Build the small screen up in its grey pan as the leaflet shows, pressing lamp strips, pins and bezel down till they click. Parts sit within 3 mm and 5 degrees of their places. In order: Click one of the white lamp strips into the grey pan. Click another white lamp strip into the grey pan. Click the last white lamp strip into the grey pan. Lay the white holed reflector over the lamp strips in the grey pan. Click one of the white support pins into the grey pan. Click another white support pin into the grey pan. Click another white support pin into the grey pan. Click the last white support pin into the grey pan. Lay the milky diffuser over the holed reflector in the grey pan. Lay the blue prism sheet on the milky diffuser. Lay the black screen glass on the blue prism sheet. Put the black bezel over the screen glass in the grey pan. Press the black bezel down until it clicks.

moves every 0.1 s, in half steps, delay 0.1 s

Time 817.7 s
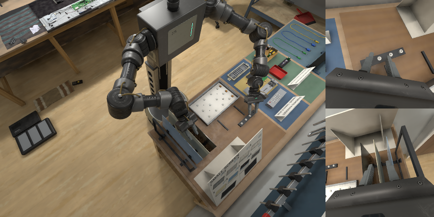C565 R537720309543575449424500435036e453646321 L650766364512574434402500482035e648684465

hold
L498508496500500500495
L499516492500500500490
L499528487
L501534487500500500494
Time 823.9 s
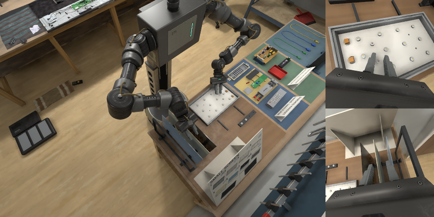C565 R537720309543575449424500435036e453646321 L599769407512574434401500483028e648700490

L546460444e521430446
L559472428e516436444
L563478422503500501504e510448451
L567484421e503462455
L567486421500500500500e500470459
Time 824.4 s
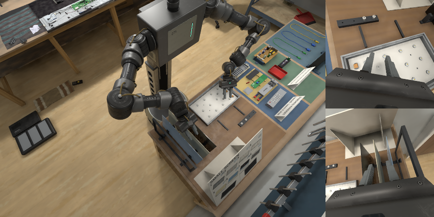C565 R537720309543575449424500435036e453646321 L614762389511574434401500483032e651686478

L566494423e497478460
L565498422
L564504420
L565510422500500500503
L563514427
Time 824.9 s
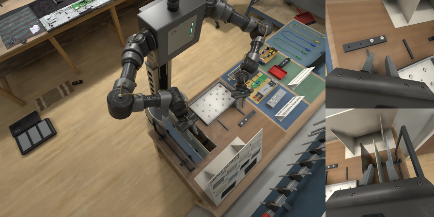C565 R537720309543575449424500435036e453646321 L630762370511574434401500483032e649683469

L557516434
L541516451
L526512468
L512506487
L503502497
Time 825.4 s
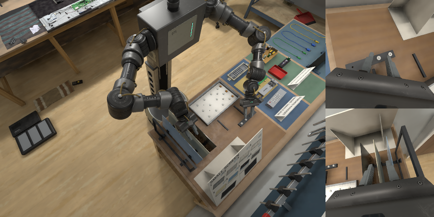C565 R537720309543575449424500435036e453646321 L641765356511574434401500483035e644685458

hold
hold
hold
L501508497500500500496
L500516494500500500490
L498526490
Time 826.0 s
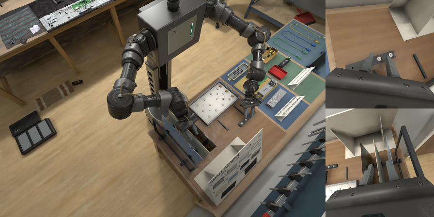C565 R537720309543575449424500435036e453646321 L641767356511574434401500483035e643686457

L499532487
L500534489
L498526494
L500512500
hold
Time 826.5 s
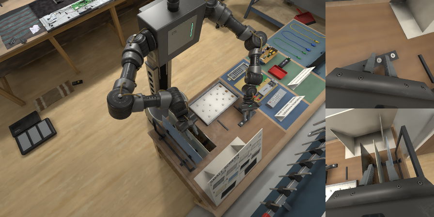C565 R537720309543575449424500435036e453646321 L641774353511574434401500483025e640691454

hold
L500500500500500500475
hold
hold
hold
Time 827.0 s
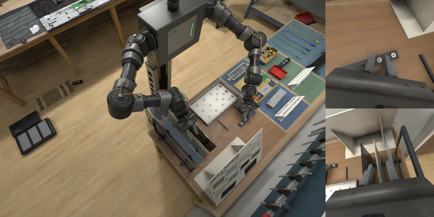C565 R537720309543575449424500435036e453646321 L641774353511574434401500483015e640691454

hold
hold
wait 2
L498484501
L489468505
L461458511
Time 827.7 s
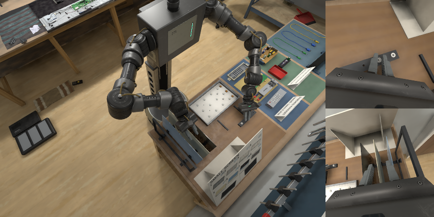C565 R537720309543575449424500435036e453646321 L640772353511574434401500483012e641689455

L431460522e515474511
L408464529
L398472531
L394480530
L392488531
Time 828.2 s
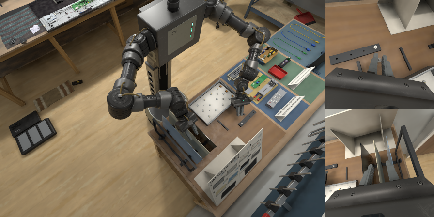C565 R537720309543575449424500435036e453646321 L620763360511574434401500483012e643686456

L394496532500500500500
L393500533
L393508533
L398516531e463532463
L411528525e463536468
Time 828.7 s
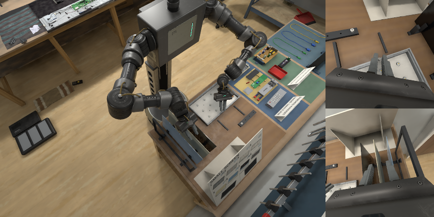C565 R537720309543575449424500435036e453646321 L592763369512574434401500483012e637693449

L430534520e465538478
L460532512e478528489
L485522506
L497512503
hold
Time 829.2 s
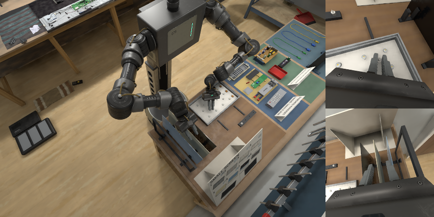C565 R536720309543575449424500435036e453646321 L580770372512574434401500483012e631698446

hold
hold
L502504499
L502510499
L500518500
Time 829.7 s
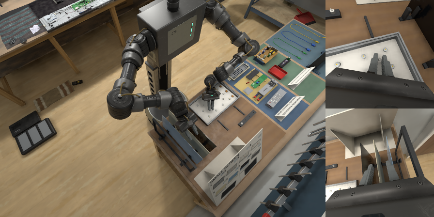C565 R536720309543575449424500435036e453646321 L580771372511574434401500483012e631699446

L498522501
L498522501
L500520500
L500520500
L502524499
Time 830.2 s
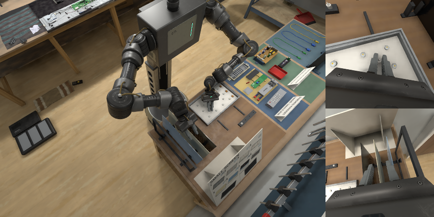C565 R536720309543574449424500435036e453646321 L579775373512574433402500483012e631700446

L502520499
L502514499
L502504499
L502494499
L502492499
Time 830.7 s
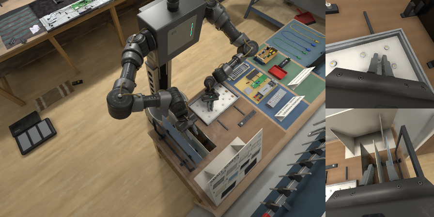C565 R536721309543575449424500435036e453646321 L579775372511574434401500483012e631700446

hold
hold
hold
hold
L498494501498500501504
hold
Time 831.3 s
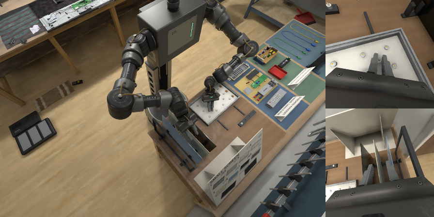C565 R537720309543575449424500435036e453646321 L580774372512574434402500483012e631700446

L498496501500500500510
L498496501500500500509
L499502503500500500503
L508482499
L519456494500500500504
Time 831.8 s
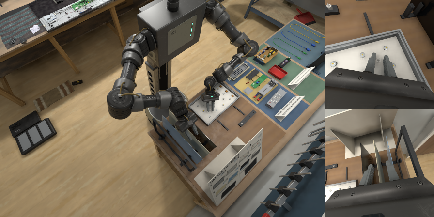C565 R536720309543574449424500435036e453646321 L579774372511574434402499482024e631700446

L543448483
L569456472
L588468462
L594478460502500499504
L596484459
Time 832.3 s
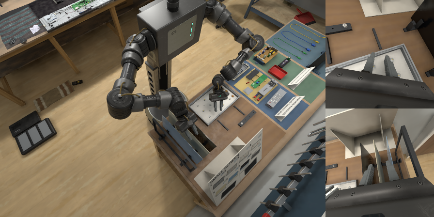C565 R536720309543574449424500435036e453646321 L593763367511574434402500483028e637692449

L597490458e521468513
L596498459
L596504459
L590514461
L583518464500502500503
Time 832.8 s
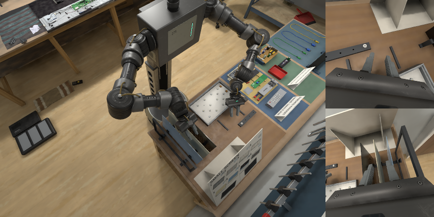C565 R536720309543575449424500435036e453646321 L620762354512575434402500483032e641685452

L562518472
L541514483
L519508494
hold
L500498500
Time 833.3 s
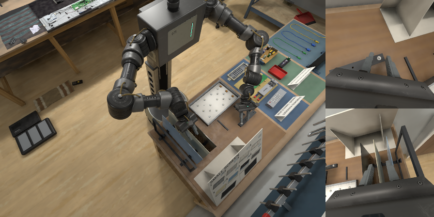C565 R537720309543575449424500435036e453646321 L632766349511575434401500483035e640686450

hold
hold
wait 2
L498508496498500501496
L499518492500500500490
L499528487
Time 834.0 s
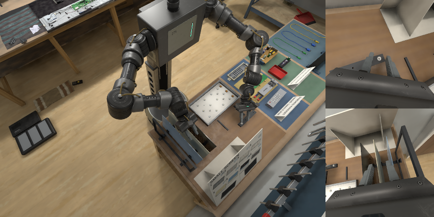C565 R537720309543575449424500435036e453646321 L632766349511574434401500483034e639687450

L500532485499498498500
L501532491
L498526496
L500514500
hold
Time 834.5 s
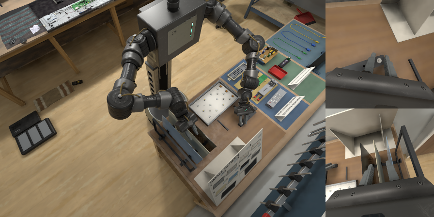C565 R537720309543575449424500435036e453646321 L632774346512574434402500483025e635692447

hold
L500498500500502500475
hold
L500500500500500500500
hold
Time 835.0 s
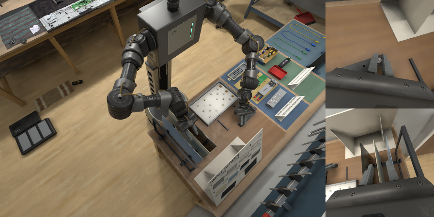C565 R537720309543575449424500435036e453646321 L632774346512574434401500483012e635692447

hold
hold
L496486502
L491472506
L469460519
L443460536
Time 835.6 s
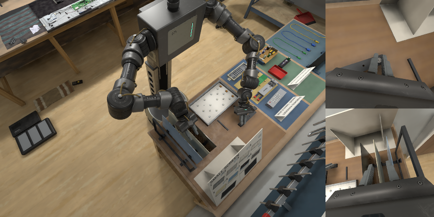C565 R537720309543575449424500435036e453646321 L631771347512574434401500483011e637689448

L422464547e519482520
L413474553e513490516
L407480553e506498510
L407484553e502504504
L408490555e495512498
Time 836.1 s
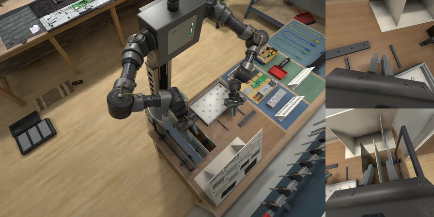C565 R537720309543575449424500435036e453646321 L610763360512574434401500483011e641687452

L406496556e490518491
L408500555e481526486
L408506555e475530480
L407512553e466540475
L411518551e459548474
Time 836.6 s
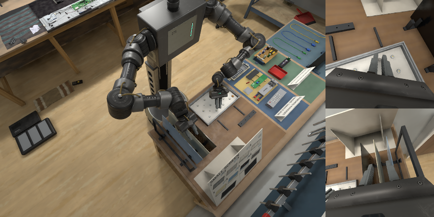C565 R537720309543575449424500435036e453646321 L585762374512574434401500483011e635695449

L425526544e461548479
L441532535499500498500
L465530521
L489522509500502500500
L499512503
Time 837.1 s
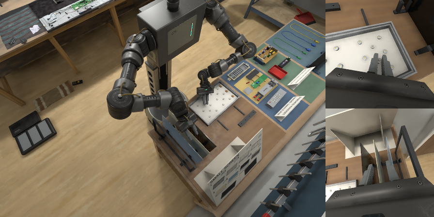C565 R536720309543575449424500435036e453646321 L570769383512574433401501483011e628702445

hold
hold
L500500500
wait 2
L500504500
L500510500
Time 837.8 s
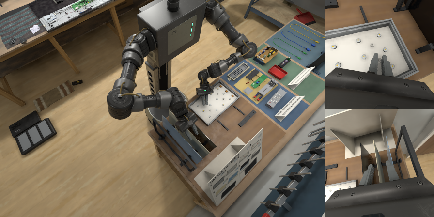C565 R537720309543575449424500435036e453646321 L570770383511574433401501484011e629701445

L498516501
L498522501
L500522500
L502520499
L502520499
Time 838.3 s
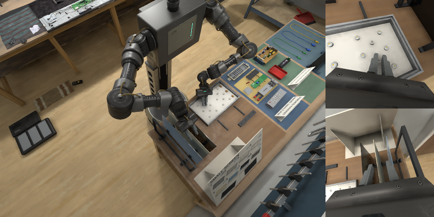C565 R537720309543574449424500435036e453646321 L570774383511573433401501484011e628699442

L502524499
L502522499
L502516499
L502506499
L502496499
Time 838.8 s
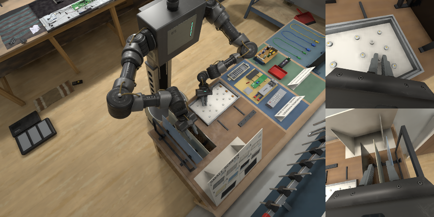C565 R536720309543574449424500435036e453646321 L570775384512573432401501484011e628698442

L502494499
L502492499
hold
hold
hold
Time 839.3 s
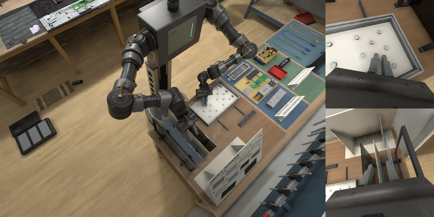C565 R537720309543575449424500435036e453646321 L570774383511574434401501484011e628700443

R496504510 L501496502500500500504
R491512521501502502496 L499496503500500500510
R485520532 L499498503
R484526539503500503497 L502498504500500500504
R485532538 L508478503500502500500
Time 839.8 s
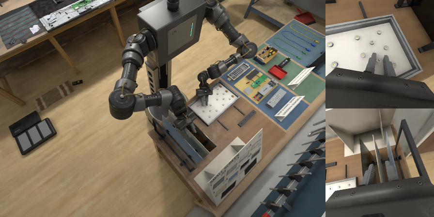C565 R534723313542575449423500436029e455646321 L570774383511574434401500484025e628700443

R488534529503500501497 L517458506500508500500
R489532520 L539460512500518500500
R492526512501500502494 L563472517500526500500
R497516508 L582482521498532501500
R500506504500500500494 L588488525496538502503
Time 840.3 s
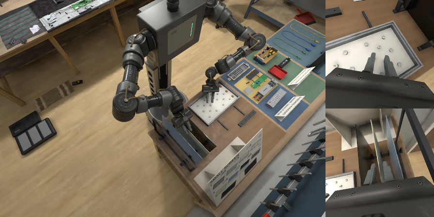C565 R531731319541577451423500436020e457651320 L580766386502574433400501498025e638690450

R501500502 L590490526496540502500
R500498500500500500495 L589490527496538502505
L586492525498536501500
R499500498500500500497 L588492525498538501500e524474579
R500500500 L589494527501538502500e518478570
